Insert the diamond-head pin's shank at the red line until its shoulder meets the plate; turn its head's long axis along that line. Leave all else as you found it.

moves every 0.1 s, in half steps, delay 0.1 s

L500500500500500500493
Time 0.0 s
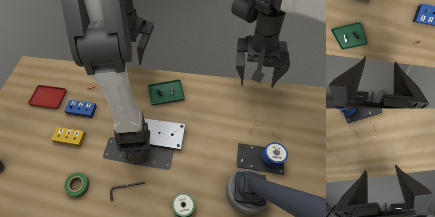C558 R549642350499600498402500519075 L462640377501600500402501519075

L514502497506498502500
L538504494516496507492
L561508488525496510500
L575508483531494510493
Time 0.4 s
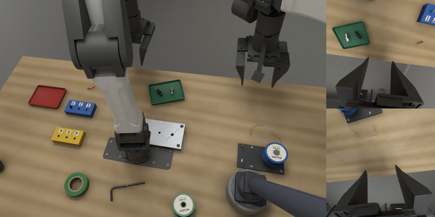C558 R549642350499600498402500519075 L467641377499600505402498518060

L575512479536492506500
L572516476536490502492
L568520472534490496500
L566522474533490492493
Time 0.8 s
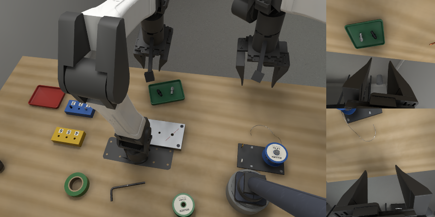C558 R549642350499600498402500519075 L483643372496596527401492512045

L560530474533492488500
L554542475531492486492
L537554478521494489500
L517558487508496497500
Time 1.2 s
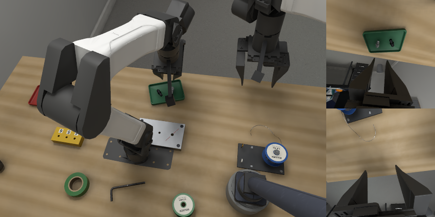C558 R549642350499600498402500519075 L495650366502589545400499506030

L502546496502498502500
hold
L500512500
hold
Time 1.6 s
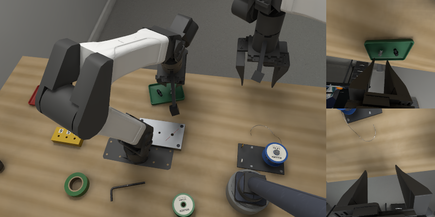C558 R549642350499600498402500519075 L496656366502588547400500506030

L498508498498498502496
L498510496500498498500
L500510492500498492500
L505512488501498486500
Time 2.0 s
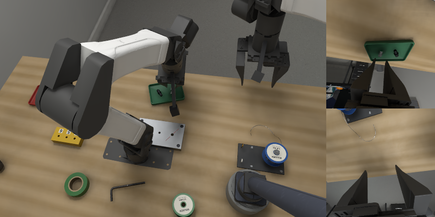C558 R549642350499600498402500519075 L496657365503589546400500505026

L505512488501498486500
L505512490503498488500
L504510494
L502508496500498494500
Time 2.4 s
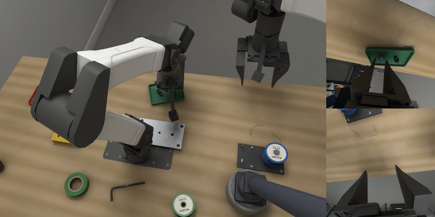C558 R549642350499600498402500519075 L496660363508588546400506506026

L502508498
hold
hold
hold
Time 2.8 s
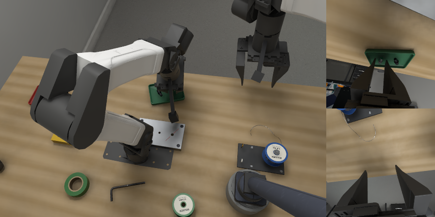C558 R549642350499600498402500519075 L496660363509588546400507505026

L500512496496498498492
L498518494494498502487
L498518494492500502500
hold
L500508498498500500500
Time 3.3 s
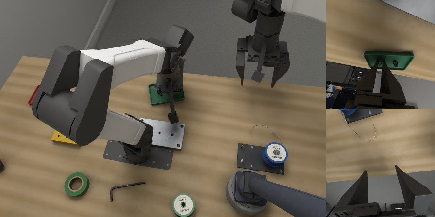C558 R549642350499600498402500519075 L496662362507590544400506505013

L500506498498500500487
hold
hold
hold
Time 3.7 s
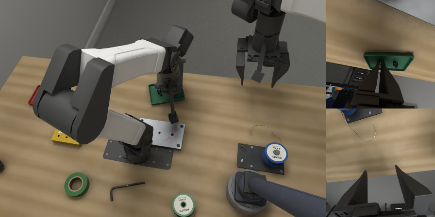C558 R549642350499600498402500519075 L496662362508590543400506505007

R498502504500500502460 L500500498
R481508517501500510460 L504468502502500498500
R462516532501500520460 L506432506504502498500
R447518543500502530500 L505414512510510497500
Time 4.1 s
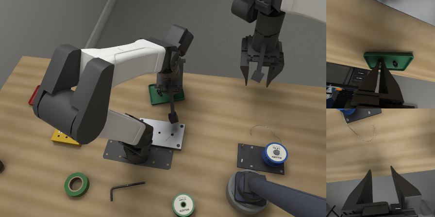C558 R548642351497600498402498519040 L495661361507590543400506505007

R441518548502502534500 L503422512516520497500
R439514548502500536500 L503452508520526497500
R439510546502498536500 L501480510520528499500
R443506549504496536500 L503496512520530499500
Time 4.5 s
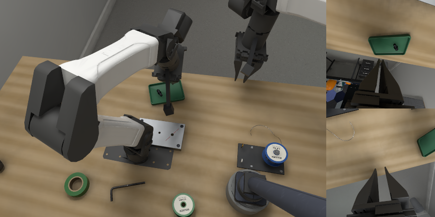C558 R538645359477597500405477520022 L496648363513586550401506516007

R447504549504496536500 L501502512520530501500
R449500547504494536500 L501500512522528501500
R451498545506494536500 L503500514522528499500
R455496545506492536500 L505500514522530499500
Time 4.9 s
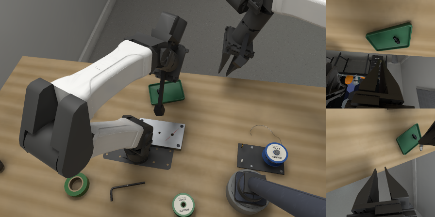C558 R527645367454589501412455516022 L496648366522579557406501535007

R459496544506492534500 L503498514522530499500
R461496544508492535500 L503498514522530499500
R463494540508490535500 L503498514522530499500
R467492540510488535500 L505496514524528501500
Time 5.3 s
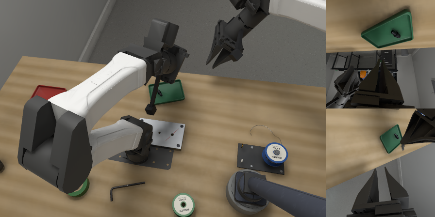C558 R519643375435576503424435510022 L497647368534571562415495552007

R472492536510488533500 L503494514524526501500
R474492532510488533500 L503496512520522501500
R472494526510488531500 L501498510516516501500
R462508504508486529500 L504498506
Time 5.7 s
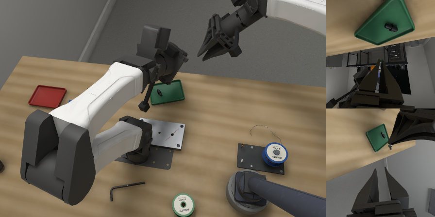C558 R513641381420560502440420501022 L497647371544563565425486565007

R453518481505486524500 L502498502506504498500
R460514473503492516500 L502498502
R466504470503498508500
R478498473
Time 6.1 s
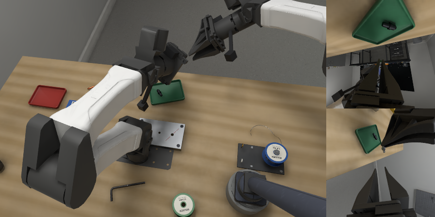C558 R506642381411547499454412491022 L497646371546561565427483566007

R489486483
hold
hold
R492476494508498506500
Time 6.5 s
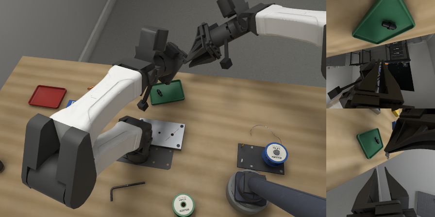C558 R504645377412547498454412493022 L497646371546561565427483566007

R487478489507496508500
R483476485509494509500
R479468483511494511500
R477468481511494511500
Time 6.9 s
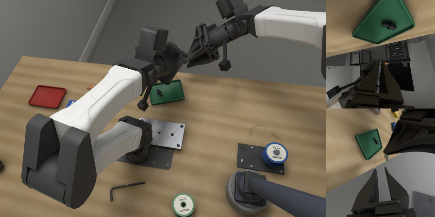C558 R502644376410544498456411489022 L497646371546561565427483566007

R477474479509494511500
R477480481508496506500
R479484481506498504500
R483486485
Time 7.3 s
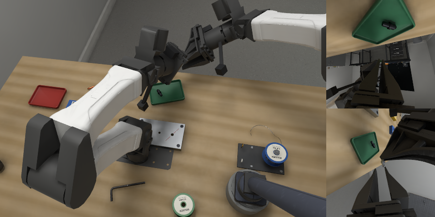C558 R498643374409541498460410483022 L497646371546561565427483566007

R487488487
hold
hold
hold
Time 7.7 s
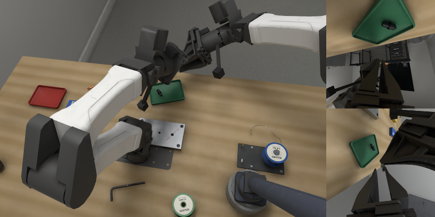C558 R496644372409541497460410483022 L497646371546561565427483566007

R496480494504498506500
R497478492503496508500
R495476492
R495474490504496506500
R497474492504496506478
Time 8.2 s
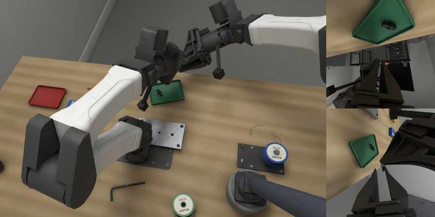C558 R496644372408539497462409482022 L497646371545561565427483566007

hold
hold
hold
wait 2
L500496504504502500521
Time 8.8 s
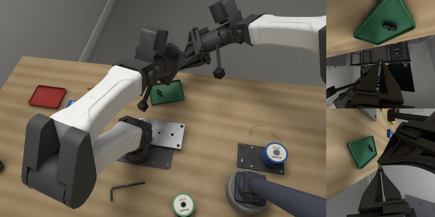C558 R495643371407537496464409481005 L497647371546561565427484567007

hold
hold
hold
L496480502502500500500
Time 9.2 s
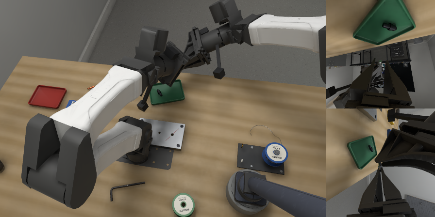C558 R495643371407537496464409481005 L497647371546561565428483567028

L484452497500498500500
R498484496504500500500 L476444495498494502500
R496486494508498497500 L474462498494492506500
R497488492512498495500 L474492500487490509500
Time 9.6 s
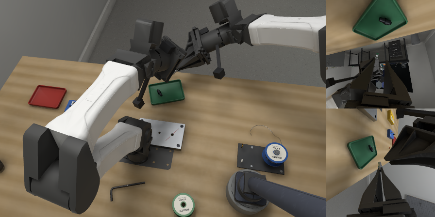C558 R495643371408538496464409481005 L494641370543563565426484565028

R494482494516498493500 L470506502483488511500
R493482488520496493500 L464508500479486511500
R494488474525490492500 L456510499475484512500
R494490466531486492500 L452512499473482514500
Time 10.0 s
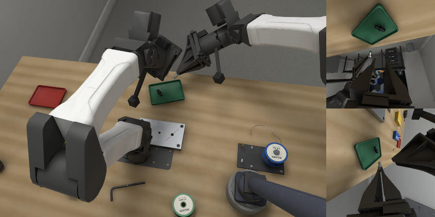C558 R495646369411545496458414472005 L488642370534573559422487561028

R496490462533484492500 L450516497473482514500
R498492464533482492500 L450516495471480512500
R498494466533480492500 L450516493471480512500
R500496466533480492500 L450514491469482512500
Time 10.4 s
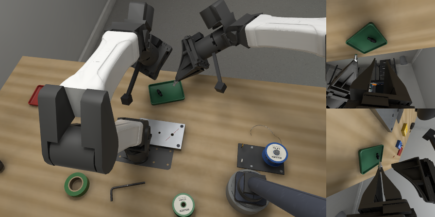C558 R494646362413550496459424450005 L479646369521586547415492553028

R502496464531482492500 L451514489469482512500
R502494464531482492500 L451514487469482510500
R502490468531480492500 L453514483469484510500
R504488468533478492500 L455512481467484508500
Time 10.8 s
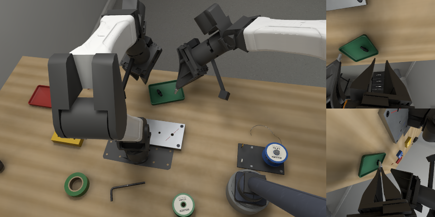C558 R494647356417555495462438431005 L471650367511595531410496543028

R506486470533478492500 L455512481467484508500
R506486470530478494500 L455510479468484506500
R508488470530478494500 L457508477466486506500
R510490471531478492500 L459506477466486506500
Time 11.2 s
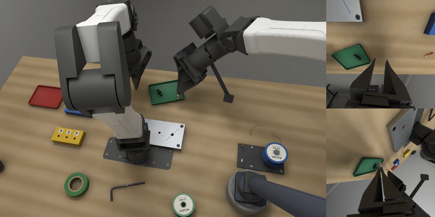C558 R494647351420560494472455416005 L463653362505599510406501533028

R510488473531478492500 L459506477466486504500
R510486473529478492500 L463504478470488502500
R510486473528476494500 L471502482476490503500
R512486473528476494500 L481500489484494501500
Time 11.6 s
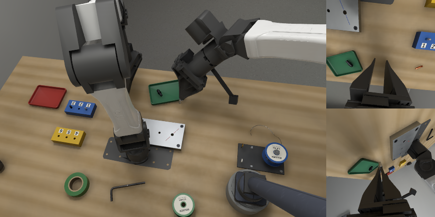C558 R495646347425566494483473405005 L456654358503599490403506523028

R512486473529476492500 L486500495
R512486475529476492500
R512486475529474492500
R513490477526474494500
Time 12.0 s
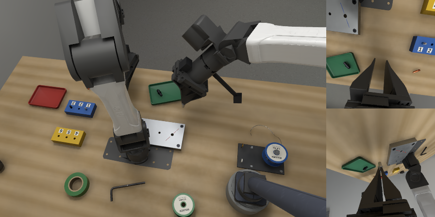C558 R496646342429570494499491400005 L455655357504599486402507521028

R513496477526474494500
R513516483522480493500
R504542492514488495500
R500544498
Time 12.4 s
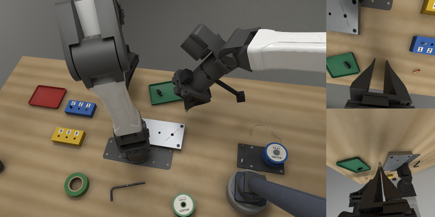C558 R498649339434575494514505401005 L455655357504599486402507521028

R494524502
hold
hold
hold
R502528502498500498500
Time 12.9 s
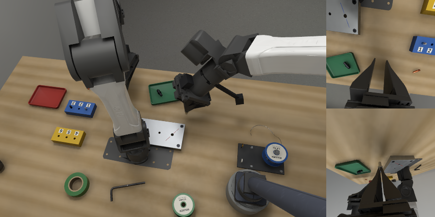C558 R498651339433574495515507401005 L455655357504599486402507521028

R504538506496500498500
R502542502
R502534504496500500500
R502528504
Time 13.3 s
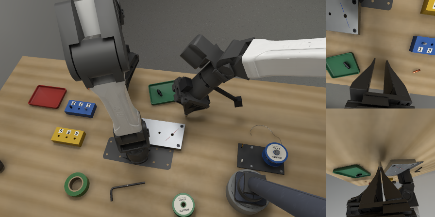C558 R498656339433574494514505401005 L455655357504599486402507521028

R502524502
R502522500
R502524502
hold
R502524500496500498500
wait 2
R504524500
R504526498496500496521
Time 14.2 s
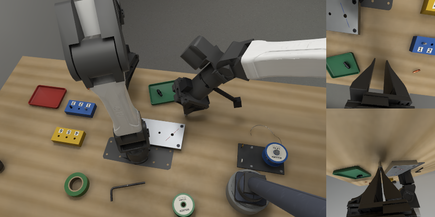C558 R498656340432573494514505401005 L455655357504599486402507521028

hold
hold
R504516500
R506508500 L500498500498502502494
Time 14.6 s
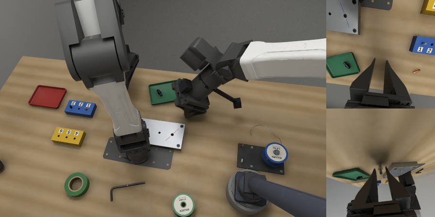C558 R498658340433574494514505401026 L455655357504599486402507521028

R512472503500500502500 L528496506496504498500
R522434501502498504500 L557492512492508496500
R545418491502498504500 L585488511492512496500
R564426476500498502500 L596486506492514496500
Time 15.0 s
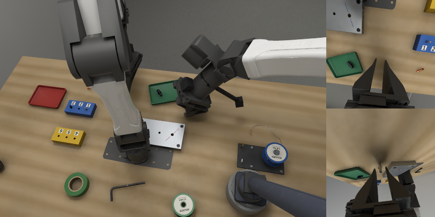C558 R500654340433574494514505401026 L460654358504599484403508524022

R572444464502500504500 L603484494490514495500
R573460460502500506500 L601482488490514497500
R577480459 L600482476488514497500
R579492459 L596482468488514499500
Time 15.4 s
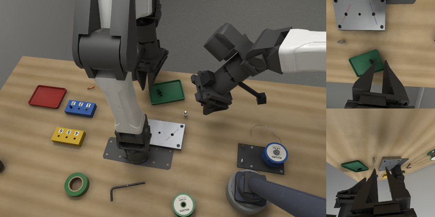C558 R512643334432573495514506401026 L479652358504598479406511533022

R579502455 L593484458488514501500
R577504453 L591484450488514503500
R560504462 L584486441488514503500
R542502475 L576490437488514505500
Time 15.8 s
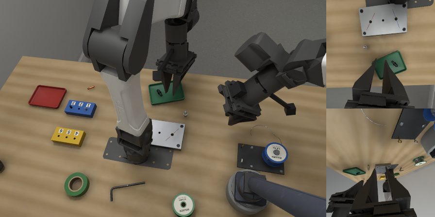C558 R527644325432573495513505401026 L497649350501596473410513542022

R521500487 L555508447490510503500
R510498497502496504500 L530524464492506503500
L513524481
hold
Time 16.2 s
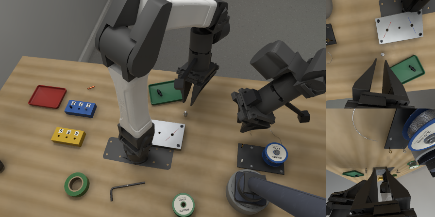C558 R533645321432573494514505401026 L508650341497595468413513548022

hold
L502506492
L500506492498498502500
L496510496504502502500
L494516498512504505500
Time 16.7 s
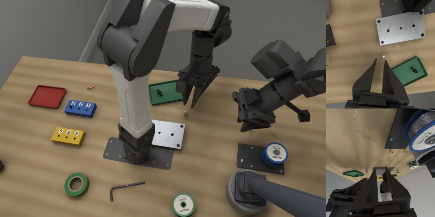C558 R533645322432573495514506401026 L508651340496595468413513548022

L490520497516506507500
L488522495515506509500
L490530495511506509500
L492536496505504508500
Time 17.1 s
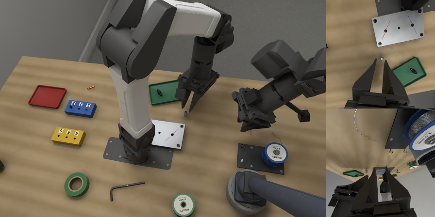C558 R533645322432573495514506401026 L506655340490596474415505552022

L494532498
L496526498
hold
hold
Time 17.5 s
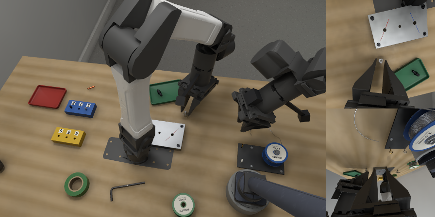C558 R533645322432573495514506401026 L506660339488596476416502554022

hold
L496508500500500504478
hold
hold
hold
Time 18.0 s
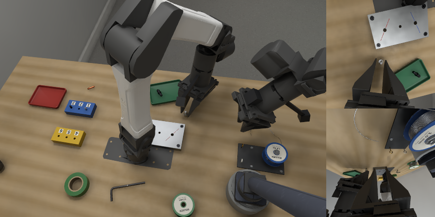C558 R533645322432573495514506401026 L505660339487596476416502554022

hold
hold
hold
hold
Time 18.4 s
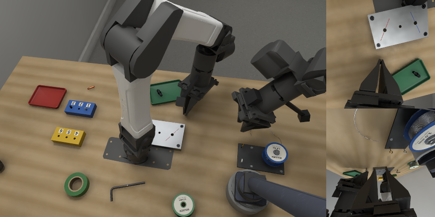C558 R533645322432573495514506401026 L506660339487596476416502554005

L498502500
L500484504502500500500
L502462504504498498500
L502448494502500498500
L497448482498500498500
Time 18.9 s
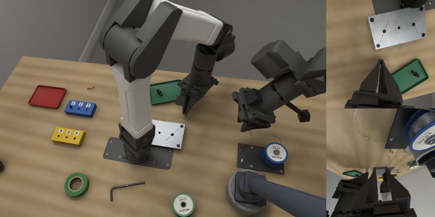C558 R533645322432573495514506401026 L505658339487596475415502553005

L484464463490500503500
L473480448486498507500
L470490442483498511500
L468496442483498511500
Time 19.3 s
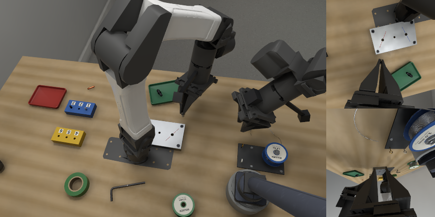C558 R533645322432573495514506401026 L503652333485594471416503554005

L473504448485498509500
L477512452486498507500
L484518465488498507500
L491522477490498507500
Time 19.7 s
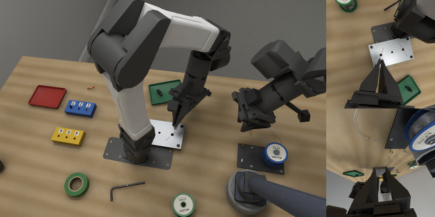C558 R533645322432573495514506401026 L497653324479590462415502553005

L497518486492498505500
hold
hold
hold
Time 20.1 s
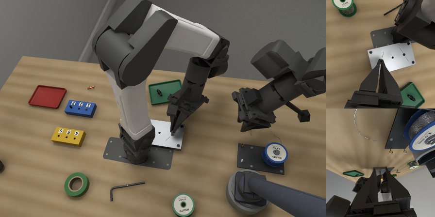C558 R533645322432573495514506401026 L496655322476588458415502553005

L496504500500498500500
L492506502502498498500
L492510500500500500500
L494512500498500502500
L498516504500500502500
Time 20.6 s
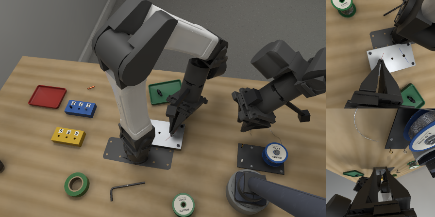C558 R533645322432573495514506401026 L495656322476587458415502552005

L503520510504500498500
L515524523508500495500
L526528534513502489500
L530530538515502487500
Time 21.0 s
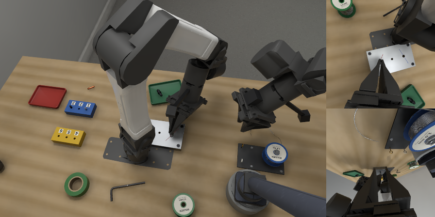C558 R533645322432573495514506401026 L495656322475587457414501552005

L532530540
hold
L526526532515502487500
hold
